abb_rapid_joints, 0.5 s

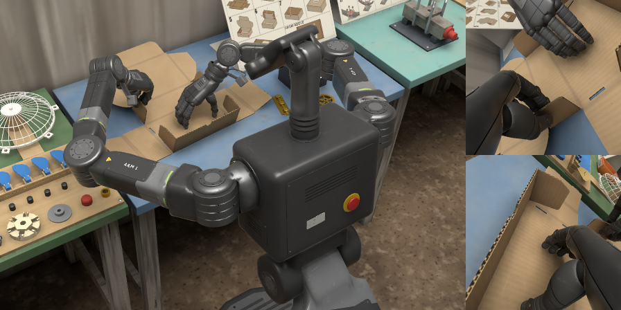R joints 92 29 -87 82 107 -58 -43, 540 -23 16, 0 1 -100, 2 100 1, 85, tips 16 -5 124, 21 96 125, 5 95 124, -12 98 122, -27 97 106. L joints 90 33 -72 72 98 -63 -58, 644 123 63, 29 2 -96, -7 100 0, 0, tips 15 -41 124, 23 -53 125, 5 -54 126, -13 -49 122, -28 -51 110. Torso joints 172. Base. Camera -655 684 1211, 59 -41 -69, -55 -84 3
T_ROB_R: MoveAbsJ [92.0,28.6,-86.5,82.3,107.3,-58.5,-42.7], vmax, fine, tool0;
T_ROB_R: g_MoveTo 85.2;
T_ROB_R: Set_thumb [15.7,-5.0,123.8];
T_ROB_R: Set_index [21.0,95.8,125.3];
T_ROB_R: Set_middle [4.8,94.5,124.3];
T_ROB_R: Set_ring [-12.4,97.6,121.5];
T_ROB_R: Set_little [-27.5,97.4,105.6];
T_ROB_L: MoveAbsJ [89.7,33.2,-72.3,72.2,97.5,-63.3,-57.9], vmax, fine, tool0;
T_ROB_L: g_MoveTo 0.0;
T_ROB_L: Set_thumb [15.4,-41.3,123.7];
T_ROB_L: Set_index [23.1,-53.2,125.1];
T_ROB_L: Set_middle [4.7,-53.6,125.6];
T_ROB_L: Set_ring [-12.7,-49.0,121.6];
T_ROB_L: Set_little [-27.9,-51.1,109.6];
Set_torso [172.3];
Set_base [0.0,0.0,0.0];

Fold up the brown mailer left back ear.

T_ROB_R: MoveAbsJ [90.8,28.7,-86.7,81.8,107.3,-57.9,-43.8], vmax, fine, tool0;
T_ROB_R: g_MoveTo 83.1;
T_ROB_R: Set_thumb [14.8,-1.6,124.2];
T_ROB_R: Set_index [20.9,95.1,125.6];
T_ROB_R: Set_middle [3.6,96.7,125.3];
T_ROB_R: Set_ring [-12.4,97.1,121.9];
T_ROB_R: Set_little [-27.4,97.5,105.6];
T_ROB_L: MoveAbsJ [84.8,45.1,-74.2,99.5,75.1,-46.4,-44.2], vmax, fine, tool0;
T_ROB_L: Set_thumb [18.9,-70.8,108.6];
T_ROB_L: Set_index [19.7,-37.0,117.4];
T_ROB_L: Set_middle [4.7,-41.8,119.6];
T_ROB_L: Set_ring [-12.7,-48.1,121.6];
T_ROB_L: Set_little [-27.9,-50.2,109.5];
Set_base [-0.1,0.0,0.0];
